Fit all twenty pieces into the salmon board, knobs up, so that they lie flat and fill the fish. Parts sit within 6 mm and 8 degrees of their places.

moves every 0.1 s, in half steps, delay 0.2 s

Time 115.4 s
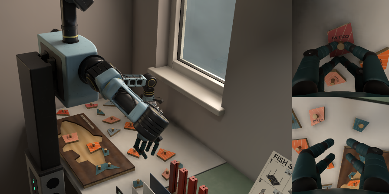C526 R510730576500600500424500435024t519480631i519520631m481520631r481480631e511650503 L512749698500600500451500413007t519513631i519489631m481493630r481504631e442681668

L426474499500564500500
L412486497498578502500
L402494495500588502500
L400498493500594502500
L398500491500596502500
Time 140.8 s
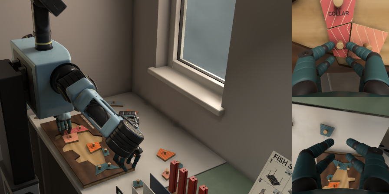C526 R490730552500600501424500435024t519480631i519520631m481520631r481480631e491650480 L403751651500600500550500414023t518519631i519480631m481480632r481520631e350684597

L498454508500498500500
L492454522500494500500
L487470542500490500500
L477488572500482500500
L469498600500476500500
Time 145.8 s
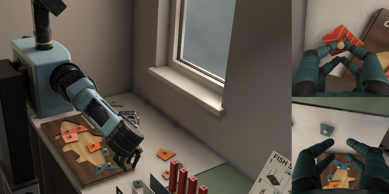C526 R490730553500600500424500435024t519480631i519520631m481520631r481480631e491650480 L390743701499600501573501432007t518512631i519489631m481495631r481507630e359694630

L574500357496596498500
L576500357496598498500r500489495
L578500357496598500500
L580500359496598500500
L582500359496598498500
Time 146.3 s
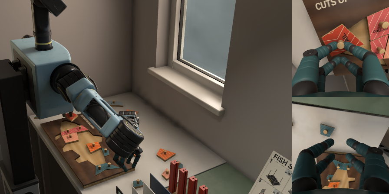C526 R490730552500600500424500435024t519480631i519520631m481520631r481480631e491650480 L404742675499600501519501402007t518512631i519489631m481495631r481506630e350690620

L584500359496598498500
L586500357496598498500
L588500357498598498500
L590500355498598498500
L590500355498598500500
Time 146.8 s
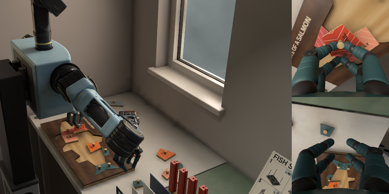C526 R490730552500600500424500435024t519480631i519520631m481520631r481480631e491650480 L421742648499600501455500411007t518512631i519489631m481495631r481506630e350691624

L592500353496600500500
L592500353496600500500
L592500353496598498500
L586498365498590498500
L575498381498578498500
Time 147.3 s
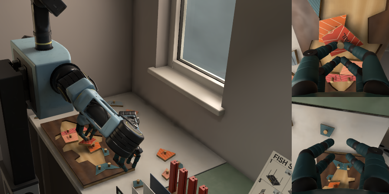C526 R490730552500600500424500435024t519480631i519520631m481520631r481480631e491650480 L440742620499600501410499457007t518512631i519489631m481495631r481506630e367696627

L559500405498562498500
L543504427498546498500
L527518452498530498500
L514532472498518500500
L506530486498510500500
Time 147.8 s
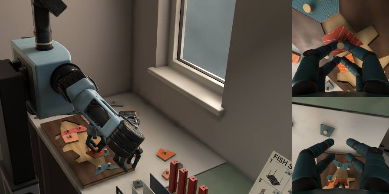C526 R490730552500600500424500435024t519480631i519520631m481520631r481480631e491650480 L453743600500600501400500502007t518512631i519489631m481495631r481506630e382698624

L500520496
hold
L498502500
hold
hold
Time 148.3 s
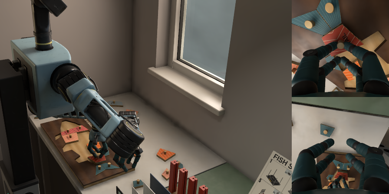C526 R490730552500600500424500435024t519480631i519520631m481520631r481480631e491650480 L455747597499600500400499508007t518512631i519489631m481495631r481506630e383698624

L498496502500498498500
L496496504500496498500
L496500504
L496508502
L496516502500498500500
L498520500
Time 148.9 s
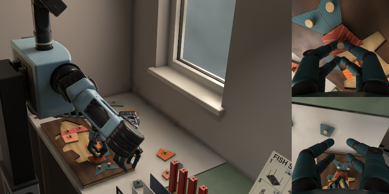C526 R490730552500600500424500435024t519480631i519520631m481520631r481480631e491650480 L455747597500600500400500506007t518512631i519489631m481495631r481506630e383698624

L500520498
L500516496500498500500
hold
hold
hold
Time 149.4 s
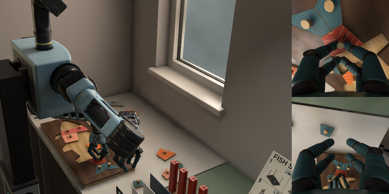C526 R490730552500600500424500435024t519480631i519520631m481520631r481480631e491650480 L455751597500600500400500505007t518512631i519489631m481495631r481506630e383698624

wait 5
L498500502t500496498i500507497m500506497r500494497
Lt501500500i500501500m500499500r500499500
Lt500502500i500498500m500498500r500502500
Lt500504500i500496500m500496500r500504500
Lt500508500i500491500m500488500r500511500
Lt500508500m500488500
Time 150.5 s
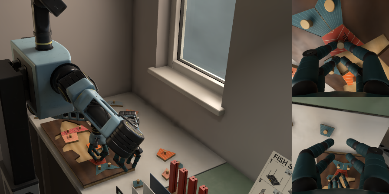C526 R490730552500600500424500435024t519480631i519520631m481520631r481480631e491650480 L455751597500600500400500505011t519514631i519487631m481493631r481508631e383698624

Lt500503500i500495500r500509500
hold
L496484502
L496460502
L490448510500498500500
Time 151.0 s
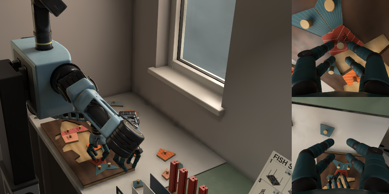C526 R490730552500600501424500435024t519480631i519520631m481520631r481480631e491650480 L455751597500600500400500505024t519520631i519480631m481481631r481519631e383698624

L480458524500494500500
L465478546500488500500
L447492573500480500500
L429498597500474500500
L413500617500468500500
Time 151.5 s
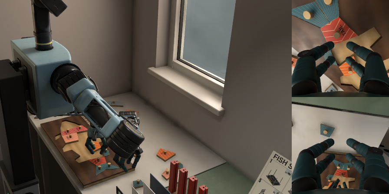C526 R490730552500600501424500435024t519480631i519520631m481520631r481480631e491650480 L451744603500600500400500500023t519520631i519480631m481481631r481520631e378698626

L406500631502466502500
L400500637502464502500
L400500639502464502500
L398500639502462500500
L400500639502462500500
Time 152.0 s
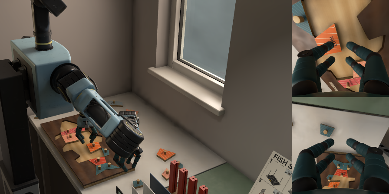C526 R490730552500600501424500435024t519480631i519520631m481520631r481480631e491650480 L433744627500600499403500477023t519520631i519480631m481481631r481520631e357693636

L398500639502462500500
L400498639502464502500
L400498639502464502500
L400498637502464502500
L400500637502462500500
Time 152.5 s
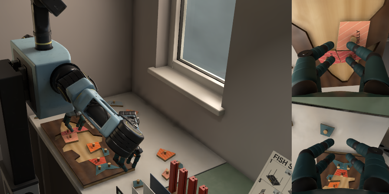C526 R490730552500600501424500435024t519480631i519520631m481520631r481480631e491650480 L413744654500600499412500453023t519520631i519480631m481481631r481520631e338680643

L404500633502464500500
L410500625502466500500
L419500609502470502500
L433500589502474502500
L449500567502480502500
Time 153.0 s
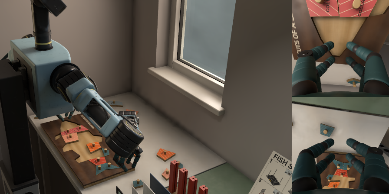C526 R490730553500600500424500435024t519480631i519520631m481520631r481480631e491650480 L395744679501600499425500434023t519520631i519480631m481481631r481520631e330672643

L465500546502486502500
L478500528
hold
hold
L498498500
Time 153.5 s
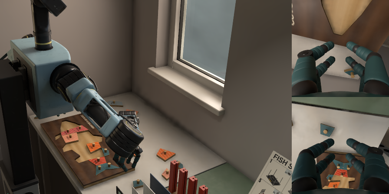C526 R490730553500600500424500435024t519480631i519520631m481520631r481480631e491650480 L388744689500600499432500427023t519520631i519480631m481481631r481520631e329671644

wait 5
L500500498
hold
hold
B496501500
B485505500
B469510500
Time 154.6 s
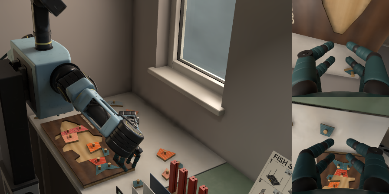C526 R490730553500600500424500435024t519480631i519520631m481520631r481480631e491650480 L388744689500600500432499427023t519520631i519480631m481481631r481520631e329671644

B455514500
B448515500
B448515500
B455514500
B468510500
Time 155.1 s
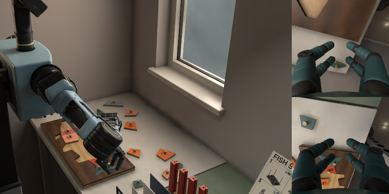C526 R466729545500600501424501435024t519480631i519520631m481520631r481480631e469650473 L365744682500600500432500427023t519520631i519480631m481481631r481520631e307671637

B485505500
hold
hold
hold
hold
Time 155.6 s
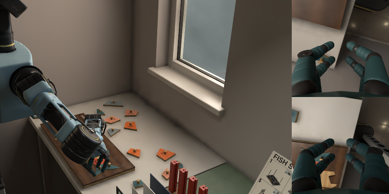C526 R460730544500600500424500435024t519480631i519520631m481520631r481480631e461650471 L358744681500600500432499427023t519520631i519480631m481481631r481520631e299671635

hold
hold
hold
hold
L484510528
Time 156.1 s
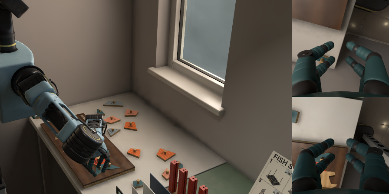C526 R459729544500600500424500435024t519480631i519520631m481520631r481480631e461650471 L357744680500600500432500427023t519520631i519480631m481481631r481520631e299671635

L467518554
L455522571
L457518567
L471512544
L484504524
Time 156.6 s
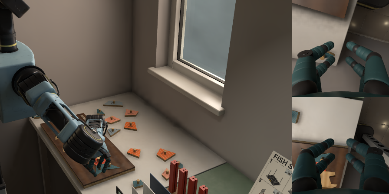C526 R459730544500600500424500435024t519480631i519520631m481520631r481480631e461650471 L352747689500600499432499427023t519520631i519480631m481481631r481520631e300671638

hold
hold
hold
hold
L502500504510500510500
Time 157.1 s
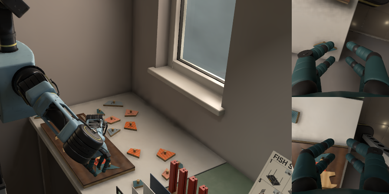C526 R459730544500600500424500435024t519480631i519520631m481520631r481480631e461650471 L351748692500600500432500427023t519520631i519480631m481481631r481520631e300671639

L506498512518500518500
L510496526526500528500
L514496540530500530500
L517496550528500530500
L517498556526500526500
L513500546
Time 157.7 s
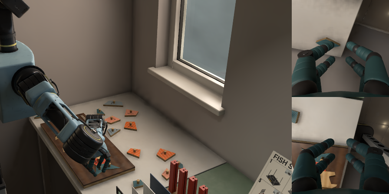C526 R459730544500600500424500435024t519480631i519520631m481520631r481480631e461650471 L352748697486598513432500427023t519520631i519480631m481481631r481520631e304672644

L506504534510500510500
L502514518
L500524506
L498530500
L500530498
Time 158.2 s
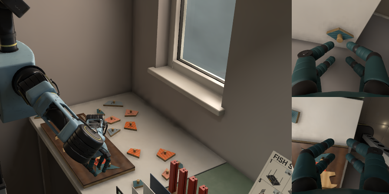C526 R460730544500600500424500435024t519480631i519520631m481520631r481480631e461650471 L354749705476595522432499427023t519520631i519480631m481481631r481520631e309673649

L500520498
hold
hold
Lt500496500i500505500m500505500r500496500
hold
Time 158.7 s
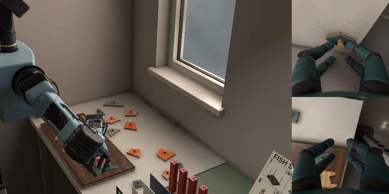C526 R460730544500600500424500435024t519480631i519520631m481520631r481480631e461650471 L354753705476595522432499427023t519520631i519480631m481481631r481520631e310675649

Lt500496500i500505500m500505500
Lt500496500i500505500m500505500r500496500
Lt500496500i500505500m500505500
Lt500496500i500505500m500505500r500496500
Lt500501500i500501500m500505500r500496501
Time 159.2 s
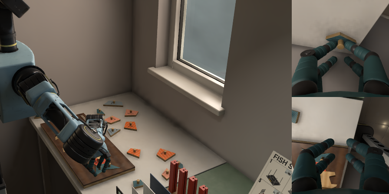C526 R460730544500600500424500435024t519480631i519520631m481520631r481480631e461650471 L354753705476595522432500427012t519514631i519486631m481487631r481515631e310675649

Lt500501500m500505500
Li500500499m500505500r500496500
Lm500504500r500495500
Lr500495500
Lr500495500
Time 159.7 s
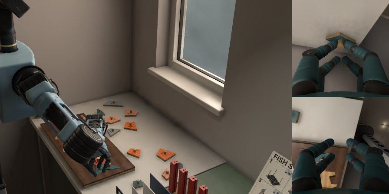C526 R459730544500600500424500435024t519480631i519520631m481520631r481480631e461650471 L354753705476595522432500427012t519515631i519487631m481494631r481510631e310675649

Lt500497499i500504499m500504498r500496498
Lt500493498i500509497m500510496r500492496
Lt500490496i500514495m500515493r500487493
Lm500514493
Li500513495
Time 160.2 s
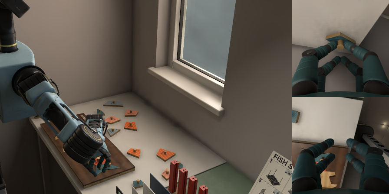C526 R459730544500600500424500435024t519480631i519520631m481520631r481480631e461650471 L354753705476595522432500427009t519513631i519488631m481495631r481507631e310675649

L500490498
L502482494
L512482486
L522488474
L532494466
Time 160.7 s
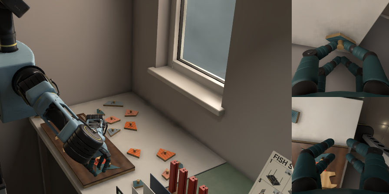C526 R460730544500600500424500435024t519480631i519520631m481520631r481480631e461650471 L354752705476595522432500427007t519512630i519488631m481496631r481507631e310674649

L536498462
L528506470
L518512480
L508514490
L502514496t500495498i500510496m500510495r500491495
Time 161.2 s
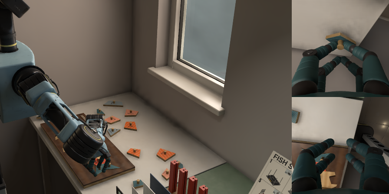C526 R460730544500600500424500435024t519480631i519520631m481520631r481480631e461650471 L360751699476594522432500427007t519512630i519488631m481496631r481507631e311677648

Lt500498500i500503499m500503499r500497499
Lt500501500i500499500m500499500r500501500
Lt500503500i500497500m500497500r500503500
Lt500505500i500495500m500495500r500505500
Lt500509500i500491500m500487500r500511500
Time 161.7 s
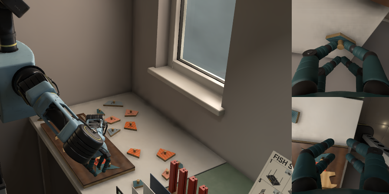C526 R460730544500600500424500435024t519480631i519520631m481520631r481480631e461650471 L360753698476595522432500427010t519513631i519487631m481494631r481508631e312677647

Lt500506500i500494500
Lt500502500i500497500m500490500
L498498498500500498500
L498486500496500494500
L496474500490500488500
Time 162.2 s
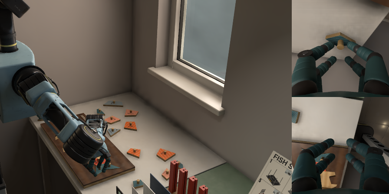C526 R460730544500600500424500435024t519480631i519520631m481520631r481480631e461650471 L360753698476595522432500427024t519521631i519480631m481482631r481519631e312677647

L494468502482500480500
L492470502474500472500
L494478504470500468500
L494486504470500466500
L496492504478500474500
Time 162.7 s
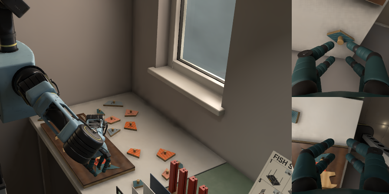C526 R460730544500600500424500435024t519480631i519520631m481520631r481480631e461650471 L360749698487598512432500427024t519520631i519480631m481480631r481520631e308674647

hold
L498498500
hold
hold
L498516498
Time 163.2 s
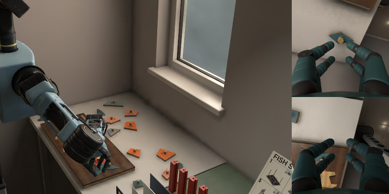C526 R459730544500600500424500435024t519480631i519520631m481520631r481480631e461650471 L360748699500600500432500427024t519520631i519480631m481480631r481520631e307674646

L498532498
L500540498
L500536500t500496500i500505500m500506500r500494500
L500524498500500500500
Lt500496500
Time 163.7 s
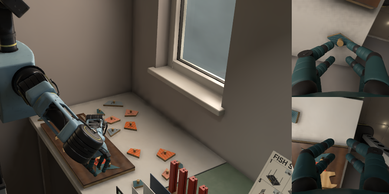C526 R459730544500600500424500435024t519480631i519520631m481520631r481480631e461650471 L360753699500600500432500427022t519519631i519481631m481481631r481519631e309676646

Lt500496500i500505500m500506500r500494500
Lt500496500i500505500m500506500r500494500
Lt500496500i500505500m500506500r500494500
Lt500500501i500501500m500506500r500494500
Lt500501500m500506500r500494500
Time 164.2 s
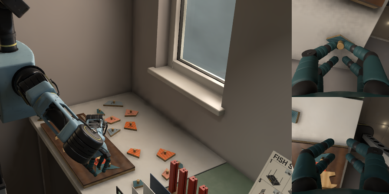C526 R459730544500600500424500435024t519480631i519520631m481520631r481480631e461650471 L360755699500600500432500427010t519514631i519487631m481490631r481510631e309676646

Lt500497499i500505498m500504498r500496498
Lt500493497i500510496m500507496r500493496
Lt500490496i500514494m500512493r500488493
Lm500511494r500489494
L498494500i500514495
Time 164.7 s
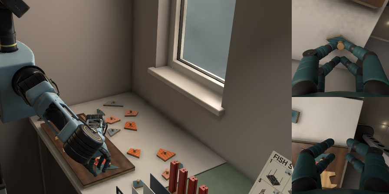C526 R459730544500600500424500435024t519480631i519520631m481520631r481480631e461650471 L360755698500600500432500427008t519512631i519488631m481494630r481506630e309676646

L500472498
L502448494500498500500
L508436482500494500500
L516438466500486500500
L529450442500476500500
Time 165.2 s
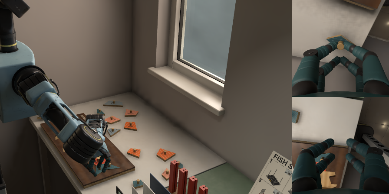C526 R459730544500600500424500435024t519480631i519520631m481520631r481480631e461650471 L360749698500600500433500426007t519512631i519489631m481494630r481506630e307674646

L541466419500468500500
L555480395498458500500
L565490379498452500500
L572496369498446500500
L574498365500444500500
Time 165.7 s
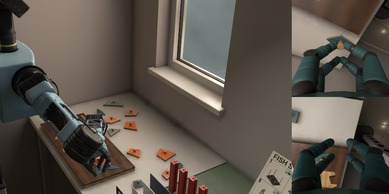C526 R459730544500600500424500435024t519480631i519520631m481520631r481480631e461650471 L369742682500600500450500413007t519512631i519489631m481494630r481506630e307678639

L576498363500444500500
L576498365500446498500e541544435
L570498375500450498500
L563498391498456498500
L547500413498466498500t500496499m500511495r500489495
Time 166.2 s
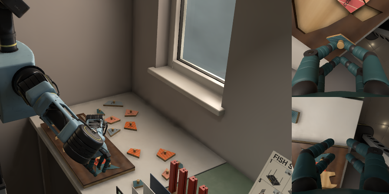C526 R460730544500600500424500435024t519480631i519520631m481520631r481480631e461650471 L384742656499600501485501401000t519508629i519495629m481494630r481506630e314687626

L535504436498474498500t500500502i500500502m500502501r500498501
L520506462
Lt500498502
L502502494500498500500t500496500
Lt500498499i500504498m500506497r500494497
